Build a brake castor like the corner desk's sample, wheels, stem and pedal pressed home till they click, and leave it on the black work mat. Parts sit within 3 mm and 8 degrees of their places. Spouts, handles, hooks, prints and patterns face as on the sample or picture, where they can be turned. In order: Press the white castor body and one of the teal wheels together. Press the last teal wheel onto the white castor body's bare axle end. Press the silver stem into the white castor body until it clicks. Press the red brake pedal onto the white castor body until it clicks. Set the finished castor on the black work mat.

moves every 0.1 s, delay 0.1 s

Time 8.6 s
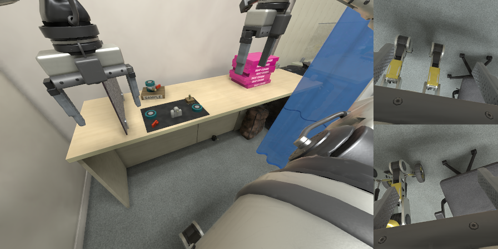C542 R549530353500600500580500560110e600505312 L457543315500600500580500559110e414502259

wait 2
R501502501500501501500
R502504502
R502508502499502502500e503507500
R502511503498504503500e504508499
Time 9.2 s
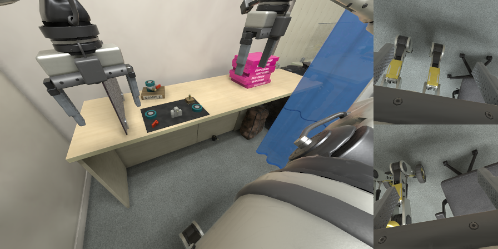C542 R549532354498600499581502558110e601507312 L457543315500600500580500560110e414502259

R503513504498505504500e505512500
R502517505498505504500e505516501
R500520505497505505500e505520502
R497523505497505506500e503522504
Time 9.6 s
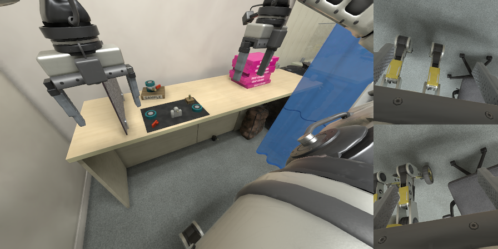C542 R550539356492600496585509552110e603513313 L457543315500600500580500560110e414502259

R494525506497504506500e502523505
R490527506496503506500e499525508
R485528505496503506500e496524511
R480529504496502505500e494524512
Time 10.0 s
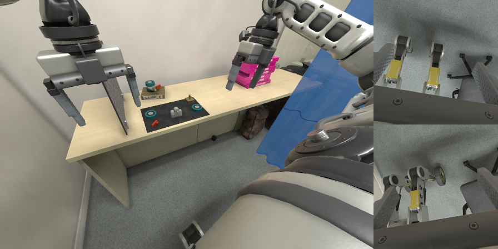C542 R546550358482598491586520546110e603524315 L457543315500600500580500560110e414502259

R474528503496501505500e490525514
R468528502496500504500e487523516 Le500500500
R464525500496499504500e485519517
R460521497497498503500e481515519
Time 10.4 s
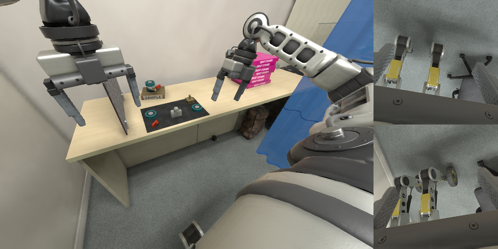C542 R533562359476596486585528545110e597533322 L457543315500600500580500560110e413502259

R458519494497497502500e479511519
R459515493498496500500e477508519
R459512492498496499500e475505519
R460510491499496498500e475500518
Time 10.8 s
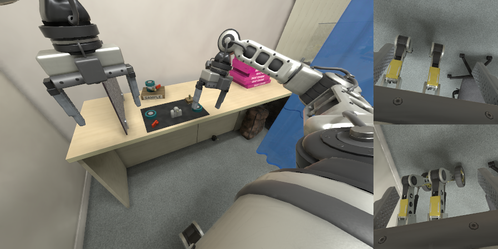C542 R515569356476595480582530548110e587537331 L457543315500600500580500559110e414502259

R463508490501496497500e474495517
R467506490502496496500e476490515
R470505491503496496500e477489513
R474504492504497495500e477486512
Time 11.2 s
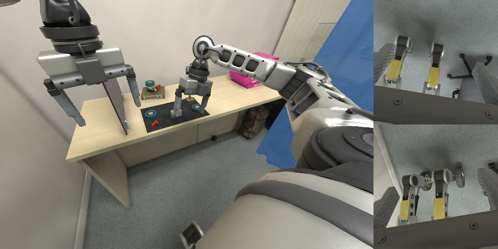C542 R500572352483597482581524554110e576534337 L457543315500600500580500560110e414502259

R477503493505497495500e478484510 Le500500500
R481501495506497495500e480482507
R485501497506498495500e481483506
R489501499506499495500e485484504
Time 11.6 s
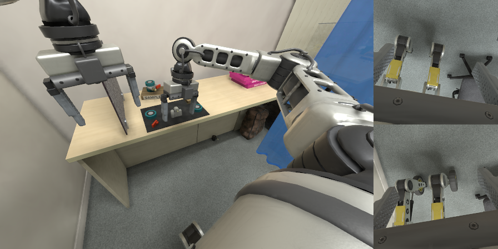C542 R492572350492599490580513558110e567526341 L457542315500600500580500560110e414502259

R492500500506499495500e486485503
R494499500505499496500e487486502
R495499501504500497500e490487501
R497500502504500497500e493488500
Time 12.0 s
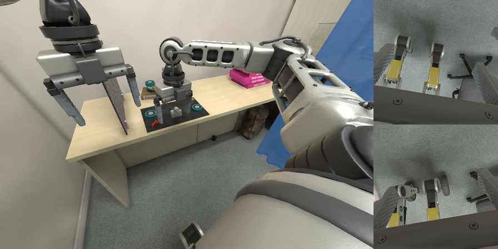C542 R489572350498600497580504560110e562520342 L457543315500600500580500559110e414502259

R498500501503500498500
hold
R500499500
hold
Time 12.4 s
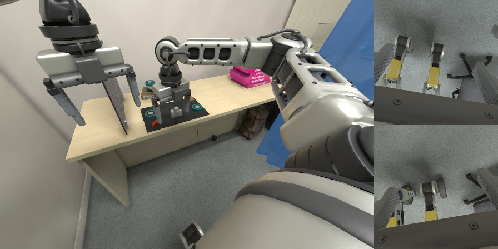C542 R488572350500600500580500560110e560518342 L457542315500600500580500560110e414502259

R500500500
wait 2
B503500492
B509500477
R501501501 B515499459
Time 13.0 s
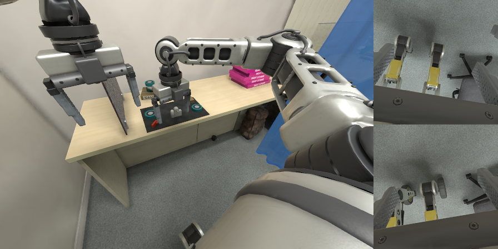C542 R488572350500600500580500560110e561518342 L457542315500600500580500559110e414502261

L501501502 B520499445
B523499438
R501500500 B523499439
B520499448
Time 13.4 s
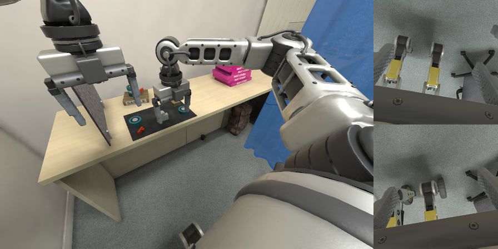C542 R489572350500600500580501560110e562519341 L458543315500600500580500559110e414502262

B514499462
R499499500 L500499499 B507500480
hold
R498499499 L499499498
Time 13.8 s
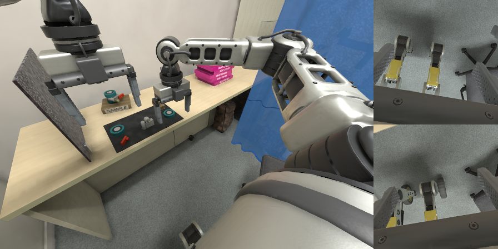C542 R489572350499600499580501560110e560519341 L458543315500600500580500559110e414502259

R499500499 L499500499
hold
hold
hold
R494502503500500500466 L496505504501500501466
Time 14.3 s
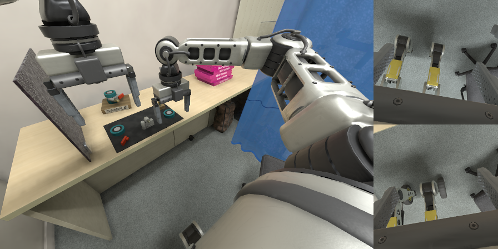C542 R488572350500600500580501560110e560519342 L457542315500600500580500560110e414502259

R486504507 L491512509503501502500
R475508513501499500500 L483522516506502503500
R467511517501499501500 L477530522508502505500
R464512519501499501500 L474536526510502506500
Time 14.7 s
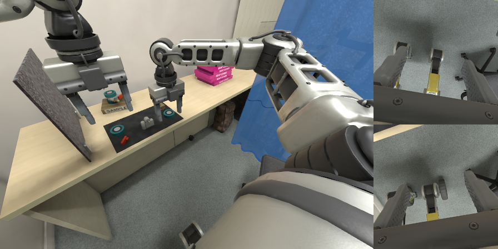C542 R481575354500600500580500560076e550520344 L452549320497600506581499558076e411506259

R465512520502499501500 L473537528510503507500
R467512519502499501500 L473537529510503507500
R470512517502499502500 L473537530511502507500
R474511516 L473536531511502506500
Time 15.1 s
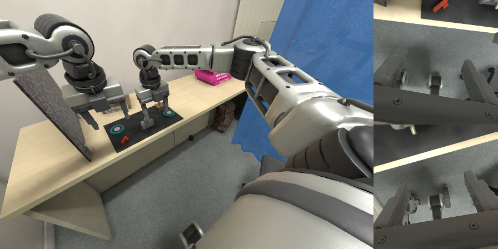C542 R466580362498600502579500561076e535522344 L441565332487597521584499555076e408514260

R477511515502499501500 L474536531511503506500
R480511514502499501500 L475536532511503507500
R483510512502499501500 L475536532511503507500
R486510511501499501500 L475535533510502506500
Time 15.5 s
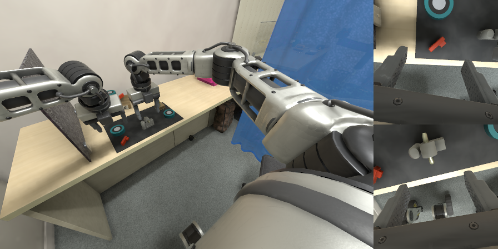C542 R457585368497600504578500562076e525526342 L430581345479591536586499551076e409523262

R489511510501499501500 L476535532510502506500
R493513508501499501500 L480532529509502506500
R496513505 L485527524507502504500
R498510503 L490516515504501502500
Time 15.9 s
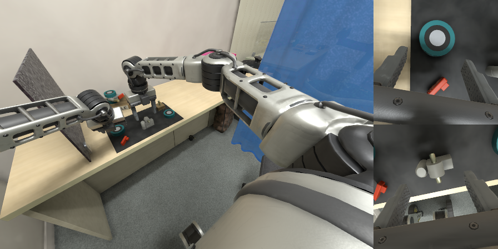C542 R452590372496600505577500564076e520529341 L420596358473583548588500548076e413533265

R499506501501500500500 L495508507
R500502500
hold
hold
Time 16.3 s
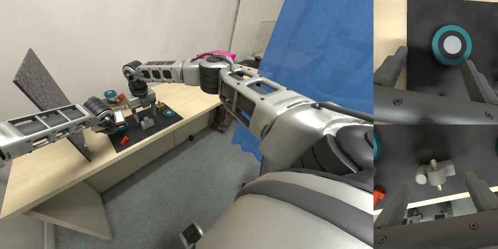C542 R452592373496600506577500564076e520530341 L418599361473582550588500548076e414535266

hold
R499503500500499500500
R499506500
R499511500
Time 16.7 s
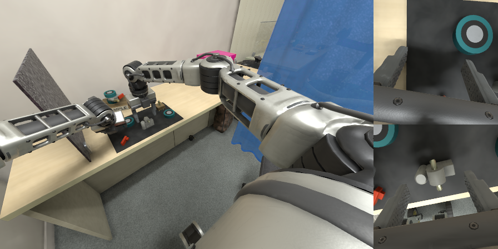C542 R452593373496600506577500564076e520530341 L418599361473582550588500548076e414535266

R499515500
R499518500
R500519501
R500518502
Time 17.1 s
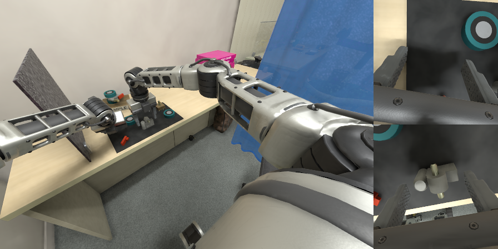C542 R451599373496600506577500564076e519534340 L418599361473582550588500548076e414535266

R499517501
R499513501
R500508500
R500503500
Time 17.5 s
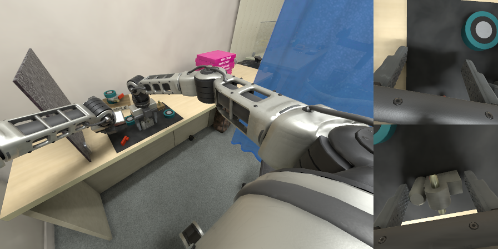C542 R451606373496600506577500564076e518537339 L418599361473582550588500548076e414535266

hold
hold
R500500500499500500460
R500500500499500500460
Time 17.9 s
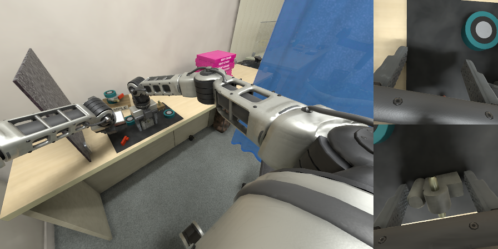C542 R451606373496600506577500564076e517537339 L418599361473582550588500548076e414535266

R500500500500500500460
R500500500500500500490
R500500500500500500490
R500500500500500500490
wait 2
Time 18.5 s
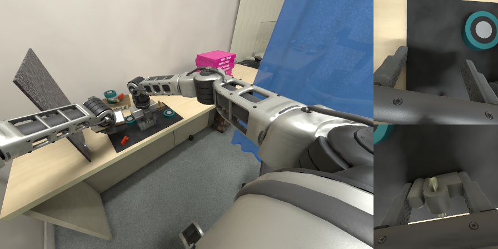C542 R451606373496600505577500564061e517537339 L418599361473582550588500548076e414535266

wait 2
R500496500 L500500501
R500490500 L499499502500499500500
R500482500 L497498502500498500500
R500478500 L496498502
R500480500 L497498502500499500500
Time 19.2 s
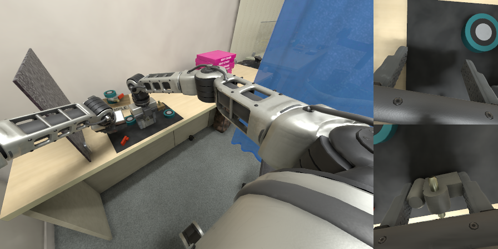C542 R451601373495600505577500564061e518534340 L417598361472582550587500549076e415535267

R500486500 L498499502500499500500
hold
hold
hold
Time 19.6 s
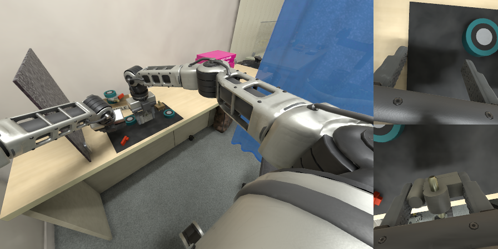C542 R451596373496600505577500564061e519532340 L417598362471582549587500550076e416535267

B502500495
B510500482
R500500501 B517500469
R501501502 L501501502 B519499466
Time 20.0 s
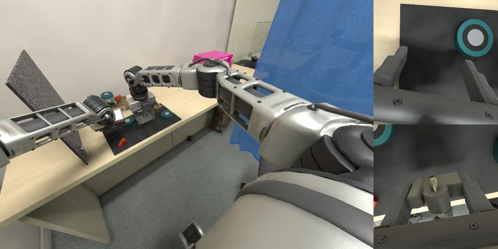C542 R451596373496600505577500564061e519532340 L417598362471582550587500550076e415535267

B513499476
hold
R498498498 L498499498
hold
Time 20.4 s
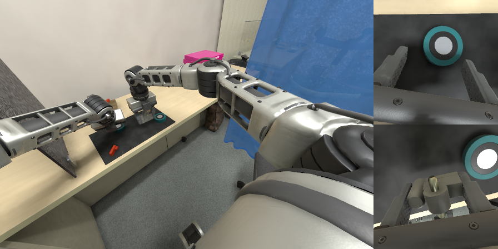C542 R451596373496600505577500564061e519532340 L417598362471582549587500550076e416535267

hold
R501500501
hold
R500500500
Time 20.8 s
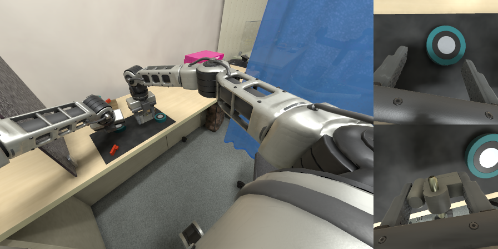C542 R451596373496600505577500564061e519532340 L417598362471582549587500550076e415535267

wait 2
L501499502501502500500
L503499504502503501500
L503500507503505502500
L504502509503506502500
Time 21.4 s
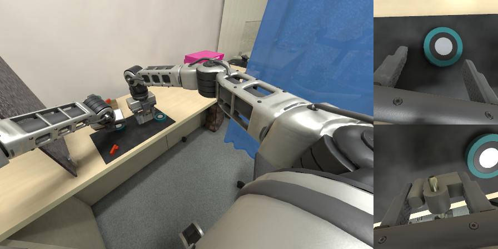C542 R451596373496600505577500564061e518532340 L418598364472580553589500546076e415535267

L500506511502504501500
L498511511501502500500
L496514511
L496514510
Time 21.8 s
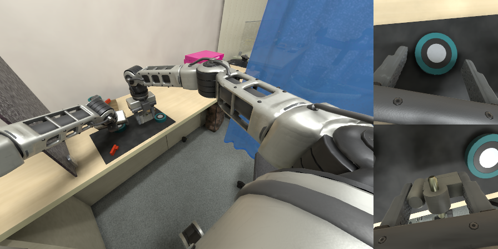C542 R451596373496600505577500564061e518532340 L417602368474579555591500543076e420540269

L497510508
L498507505
hold
hold
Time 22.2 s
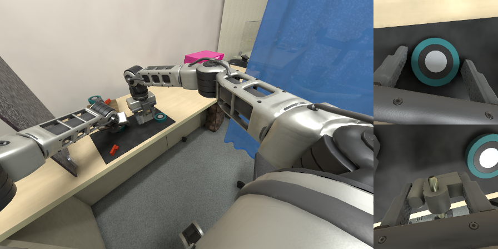C542 R451596373496600505577500564061e518532340 L416605371474579555591500543076e425543271

hold
L500500500500500501460
L500500500500500501460
L500500500500500500460
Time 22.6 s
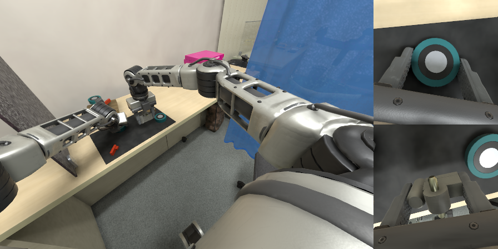C542 R451596373496600505577500564061e518532340 L416605371473579555590501543061e425543271

L500500500500500500490
L500500500500500500490
L500500500500500500490
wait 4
R504501496503500500500 L500495500
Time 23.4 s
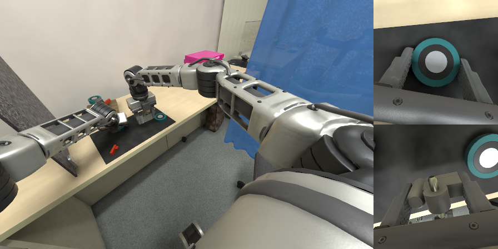C542 R451596373496600505577500564061e518532340 L416605371474579555590500543061e425543271

R508503491506501501500 L500489500
R513506485511501502500 L500480498499499499500
R517508479515501502500 L501474495498497498500
R517508475517502502500 L503471489496493495500
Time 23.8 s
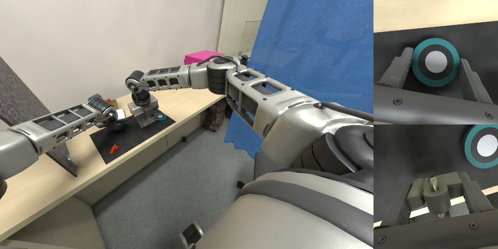C542 R456599367494598521578492563061e529530343 L416598370474580554590500544061e422538270

R513505475517502502500 L505472484493490493500
R508503477518502503500 L506474480491488492500
R505500479518502503500 L507475478490487491500
R500497481518502503500 L507474478490486491500
